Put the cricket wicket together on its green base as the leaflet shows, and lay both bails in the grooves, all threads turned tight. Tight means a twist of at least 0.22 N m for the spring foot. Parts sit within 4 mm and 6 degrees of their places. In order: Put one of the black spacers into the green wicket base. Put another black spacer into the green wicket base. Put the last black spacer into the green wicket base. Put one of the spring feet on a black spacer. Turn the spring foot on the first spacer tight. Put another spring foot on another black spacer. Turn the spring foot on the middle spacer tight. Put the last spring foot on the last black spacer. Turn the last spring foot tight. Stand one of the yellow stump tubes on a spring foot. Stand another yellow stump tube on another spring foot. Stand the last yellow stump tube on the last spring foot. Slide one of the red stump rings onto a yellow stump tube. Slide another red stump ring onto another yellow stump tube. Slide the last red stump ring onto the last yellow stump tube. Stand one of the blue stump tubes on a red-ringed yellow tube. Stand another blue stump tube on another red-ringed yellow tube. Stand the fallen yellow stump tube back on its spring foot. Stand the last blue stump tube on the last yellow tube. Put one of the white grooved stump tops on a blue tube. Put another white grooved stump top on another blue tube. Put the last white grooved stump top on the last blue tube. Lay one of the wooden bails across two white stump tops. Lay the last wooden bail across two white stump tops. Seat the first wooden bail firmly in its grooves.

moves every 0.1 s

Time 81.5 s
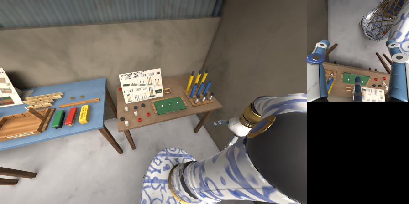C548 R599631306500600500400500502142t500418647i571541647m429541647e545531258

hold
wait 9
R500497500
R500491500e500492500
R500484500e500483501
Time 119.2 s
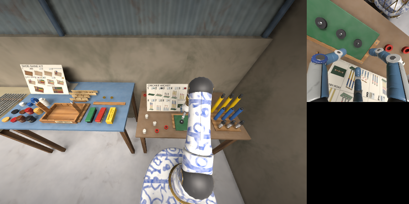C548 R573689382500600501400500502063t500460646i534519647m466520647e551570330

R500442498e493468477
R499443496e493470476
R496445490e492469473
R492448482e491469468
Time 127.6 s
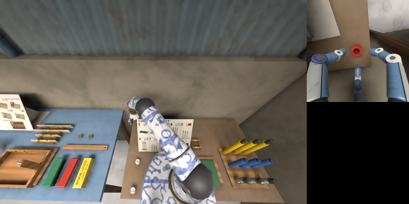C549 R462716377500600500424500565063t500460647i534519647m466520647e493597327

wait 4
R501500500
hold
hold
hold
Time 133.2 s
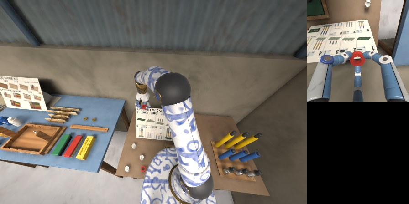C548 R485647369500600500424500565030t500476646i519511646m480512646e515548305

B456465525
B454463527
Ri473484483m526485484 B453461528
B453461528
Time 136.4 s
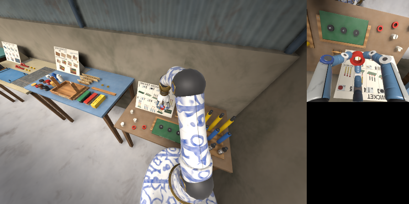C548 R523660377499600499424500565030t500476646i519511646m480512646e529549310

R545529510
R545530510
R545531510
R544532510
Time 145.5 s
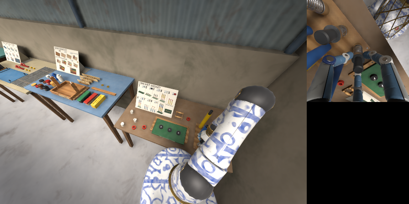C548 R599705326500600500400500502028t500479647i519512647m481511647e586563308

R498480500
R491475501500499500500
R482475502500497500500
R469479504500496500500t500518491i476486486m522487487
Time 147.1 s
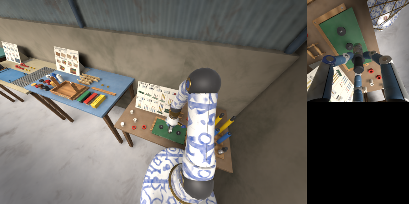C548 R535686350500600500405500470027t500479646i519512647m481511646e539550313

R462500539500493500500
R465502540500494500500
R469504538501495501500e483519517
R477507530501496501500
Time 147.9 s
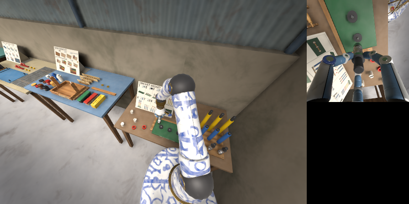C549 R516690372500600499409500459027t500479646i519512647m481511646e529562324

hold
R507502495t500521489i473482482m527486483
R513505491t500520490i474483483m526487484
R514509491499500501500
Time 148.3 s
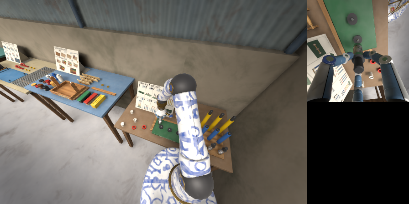C549 R518691370500600500409500459027t500479646i520511647m482511646e530562324

R510512494t500519491i475484484m524487486
R505513497
R502510498t500518491i475485485
R501505499i476485485m523488486
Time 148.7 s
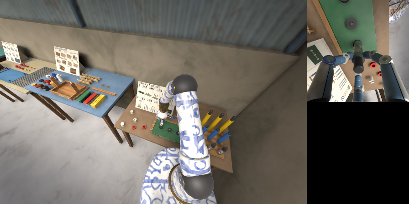C549 R521696368499600499409499459027t500479646i520511647m482511646e532564326

Rm523488487
R500499500t500518492
hold
hold
R500499500
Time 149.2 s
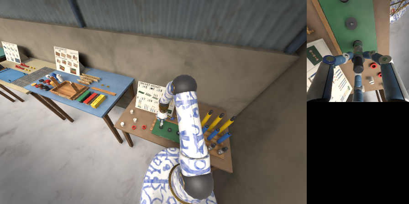C549 R521697368499600499409499459028t500479647i520511647m482511646e532565327

R500501499i477486486m522488488
R500504499
R500506500
R500504500
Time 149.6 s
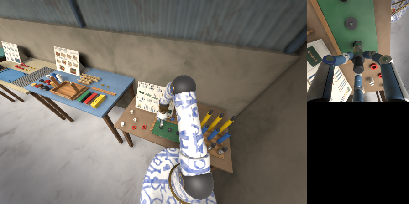C548 R521699368499600499409499459028t500479646i520511647m482511646e532566327

hold
hold
R500501500499522500500
R499501500499544500500
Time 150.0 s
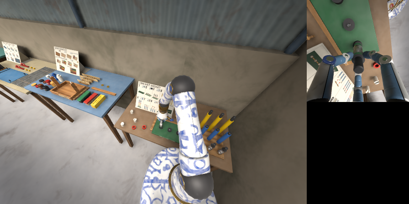C548 R521699368499600498402499478028t500479646i520511647m482511646e531566327

R499501500500554499500t501517492m521489488
R499501500500555499500i476487487
R499501500499556500500
R499501500499555500500m520488489e479504497
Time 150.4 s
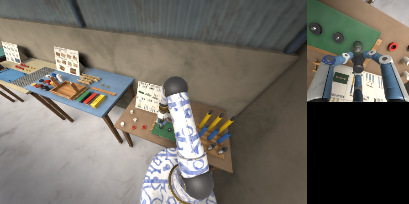C548 R521699368499600498416500555028t500478647i520510647m482511646e524566326

R498501500500555499500i475488486m520488488
R498501500500555499500
R498501500500555500500
R498501500499555500500t501519491i476487486m522489488
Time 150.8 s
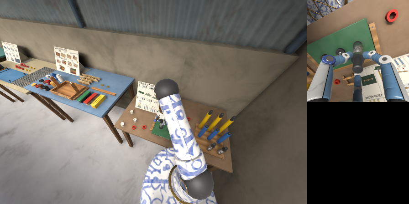C548 R521699368499600499480501598028t500478647i519511646m481510646e515568324

R498501500499555499500
R498501501499556499500
R497501501500556499500e478509495
R497500500500555500500
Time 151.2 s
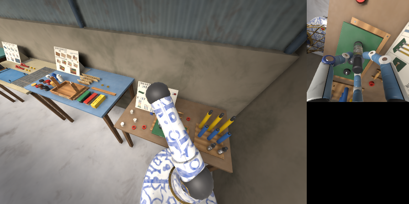C548 R521699368500600498557502582028t500478647i518511646m480510646e507571323

R497500501500555500500t501519491m524489487
R498501501499554499500e479511495
R498500501499554499500
R498500501500555499500
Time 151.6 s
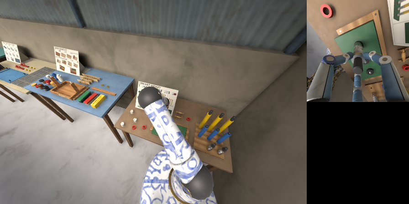C548 R521699368500600498599501517028t500479646i518512646m481511647e500574321

R498500501500556500500e482512495
R498500501500555500500
R498500501499555500500
R498500500499556499500
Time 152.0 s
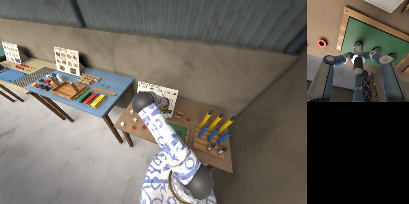C548 R521699368499600498581500441028t500480646i519512646m481512647e493579319

R498500500499555499500
R498500500500555500500e486513495
R498500500500555500500
R498500500499555500500
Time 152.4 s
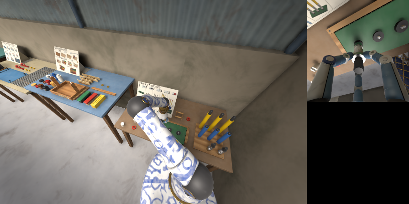C548 R521699368500600499514499401028t500479646i521511647m483512646e487584317

R498500500499555500500t501517492m521486487
R498500500499551500500e490512496
R498500500499534500500
hold
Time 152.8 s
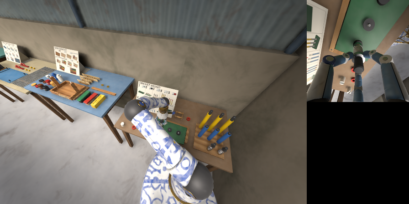C548 R521699368500600499457499410028t500479646i521510647m483512646e484588315

hold
hold
R498501500t500509496i486494494m510493495
R498501500500498500500t500501500i499500500m501500500
R498501500500493500500t500499500i501500500m499500500
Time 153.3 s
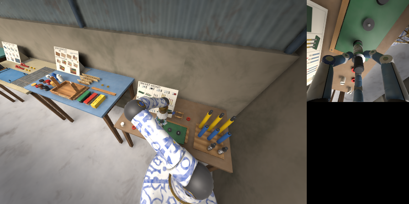C548 R521699368500600499459499409030t500478647i523511647m482512647e484588315

R498501500500485501500t500499500i501501500m499501500
R499501500500469501500t500498500i501500500m498501500
R500500500501453501500t500498500i501500500m497502500
R500500500501445501500t500494499i504502499m493503500e509489503
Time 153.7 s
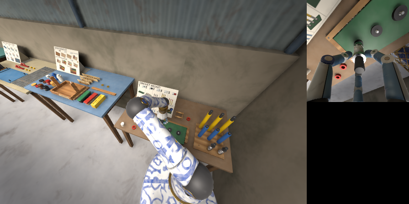C548 R521699368499600499510499400036t500475647i525513647m480513646e486585316

R500499500501444501500t500495500i503503499
R500499500501444501500t500496500
R500499499501444501500i499501500e512489504
R501500499501444501500m499500500
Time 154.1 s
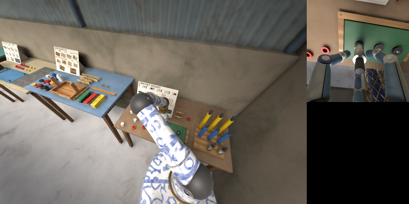C548 R521699368499600499580500440044t500470647i527515647m475515647e491580318

R501500500501444500500m499500500
R501500500501444500500
R500499500501444501500
R500499500500444501500e515491505
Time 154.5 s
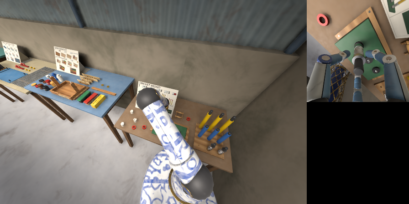C548 R521699368499600499598501518044t500470647i526515647m474515647e498575320

R500500500500444501500
R500500500501444501500
R501499500501444501500
R501499500500444501500
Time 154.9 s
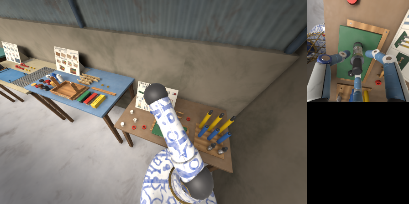C548 R521699368499600499553501585044t500470647i526515647m474515647e505571322

R500500500500443500500
R500500500501444501500e516494504
R501500499500444501500
R501500500500444501500
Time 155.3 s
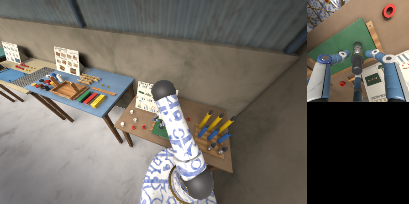C548 R521699368499600498473502596044t500470647i526515647m474515647e513569324

R500499500501444501500
R500499500501444501500
R500500500500445500500
R501500500500445500500
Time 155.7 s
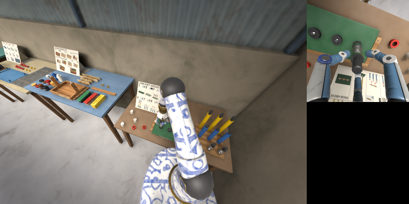C548 R521699368500600499411500546044t500470647i526515647m474515647e521567326

R501500500500444501500
R501499500500444501500
R500499500500444501500
R500500499501444501500e516500502
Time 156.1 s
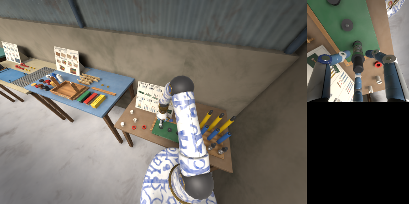C548 R521699368499600498406499465044t500470647i526515647m474515647e530567328

R501500499501444501500
R501500500500444501500
R501500501500444500500
R501500500500444500500
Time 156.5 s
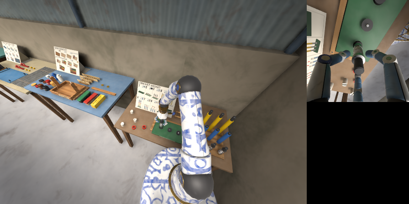C549 R521699368500600498462498407044t500470647i526515647m474515647e537567329

R500500499500444501500
R501500499500444501500
R501501500500448501500e527507504
R500500500500467501500
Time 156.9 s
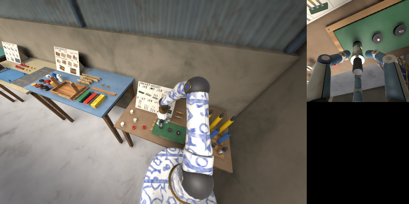C548 R521699368500600498537499407044t500470647i526515647m474515647e547569330

hold
hold
R500500500
R501500500500500500500t500503500i498498500m502499500
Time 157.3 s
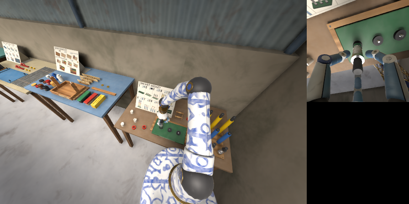C548 R521699368499600498541499409044t500470647i526515647m474515647e549570330

Rt500509500i493496500m507496500e504502500
R500500500500501500500t500507500i495497500m506497500
R500500500500502500500t500507498i491495497m508495497e506502501
R500499500500502500500t500513494i483490492m517490492e506502501
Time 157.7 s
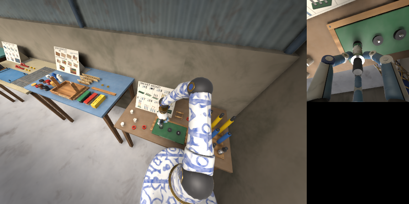C548 R521699368499600498540499408030t500477647i519511646m479513646e551571331

R500500500500502500500t500519490i477487486m524485485e504501500
R500499500500505500500t500515493i483491491m519488490
R500499500500523500500
R500499500500542499500
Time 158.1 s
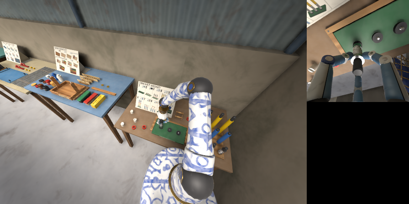C549 R521699368499600498517498402028t500478646i518510645m480512646e551571331

R500499500500552499500t500515493i482491490m519487489
R500499500500554499500t500517492i480489489m522485487
R500498500500554499500t500519490i477488486m524483485
R500498501500554499500t500520490i476487485m525483484
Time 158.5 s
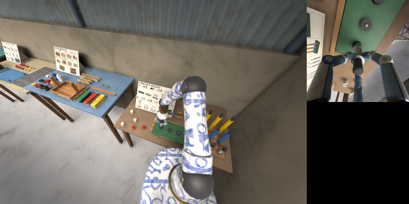C549 R521699368499600498443498418028t500479646i518510645m481512646e543568330

R500498501500554499500
R500498501500554499500e478496496
R500498501500554499500
R500498501500554499500
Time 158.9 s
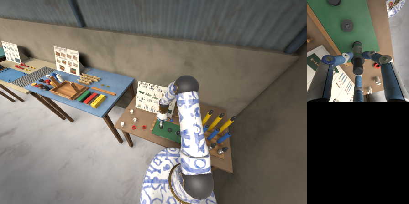C548 R521699368499600498401499483027t500479646i519510645m481513646e535567328

R500498501500554499500
R500498502500554499500i475488485m524482484
R500498502500554499500
R501498501500554499500
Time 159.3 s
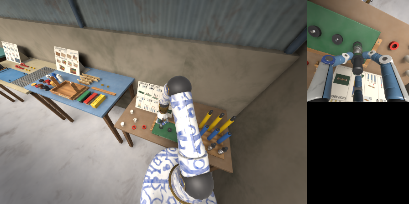C548 R521699368499600499419500559027t500478646i519509645m481512646e528567327

R501498501500553499500
R501498501499553499500i474489485m523481484
R501498501499554500500e480502496
R501498501500554500500
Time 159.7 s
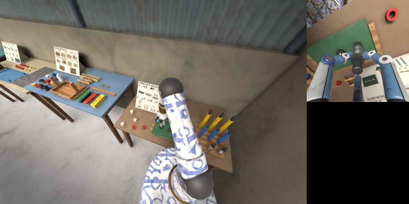C549 R521700368499600498484501599027t500478646i518509645m481511646e520567326

R501498501500554499500
R501498500499554499500
R501498500499553499500
R501498500499553499500
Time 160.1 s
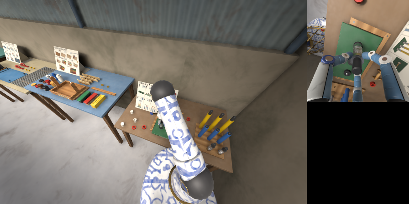C549 R521700368499600498559502581027t500478646i518510645m480511646e512569324

R501498499499554499500
R501498499500554499500
R501498499500554499500
R500497499499554500500t500521489i476489486e480509494
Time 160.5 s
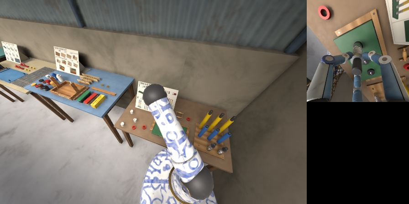C549 R522700368499600499599501514027t500478646i518510645m480511646e504572322

R500497499499553500500
R500498499499553499500
R500497499499554499500
R499497499499554499500
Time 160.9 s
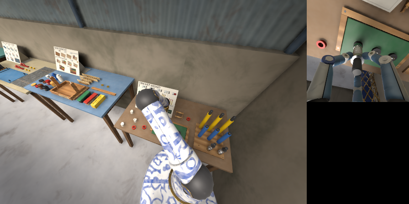C549 R522700368499600498580499439027t500478646i517510645m480511646e497577320

R499498499499553499500
R499498500500553499500e484511494
R499497500500554500500
R499497500499554500500e484513494
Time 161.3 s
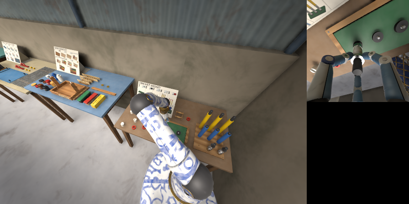C549 R522700368499600499513499401027t500479646i517510645m480511646e491581318

R499497500499554500500
R498497501499550499500e487512494
R499497501500532499500
R499497501500512500500
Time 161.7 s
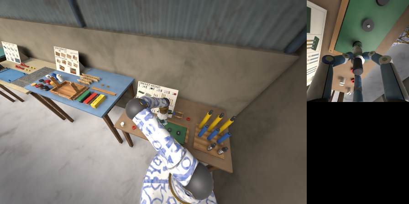C548 R522700368500600499457499410027t500479646i518510645m480511646e486586316

hold
hold
Rt500515493i482490490m519486488
R499497501500497500500t500505498i493496497m507495497
R499497501500492500500t500499500i500501500m499500500
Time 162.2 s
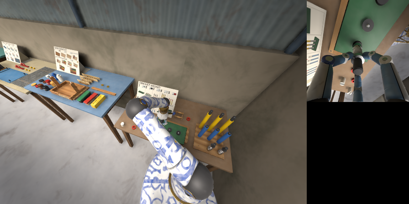C548 R522699368500600498458498409029t500478646i519511646m479512646e486586316

R499498501501484500500t500499500i501501500m499501500
R499499501501468501500t500498500m498501500
R500499500501453501500t500498500i501499499m498501500e508491503
R500499500501444501500t500495500i504501499m496502500
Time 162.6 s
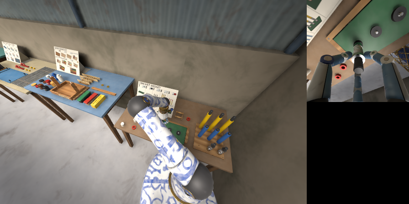C548 R522699368499600499510499400034t500475646i521513646m477513646e488584317

R500500500501443500500i505501499m497502500
R500500500501444500500t500496500i505502500
R500500499500444501500i503501501m499501500
R500499499500443501500i501501501m499501500e513490504
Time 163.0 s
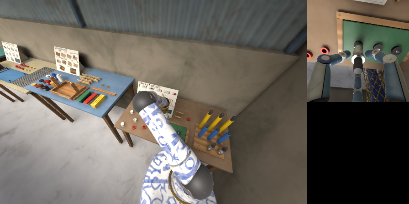C548 R522699368499600498580500440043t500471646i526515646m475514646e494579319

R500499500501443501500
R500500500501444501500
R500500500501444501500
R500500500501444501500
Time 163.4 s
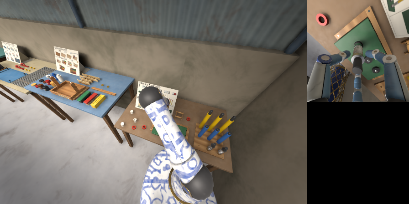C549 R521699368499600499598501518044t500471646i526515647m474515646e500574321

R500499500501443501500t500499501
R501499500501444500500
R500499500501444500500e515493504
R500500500500444501500
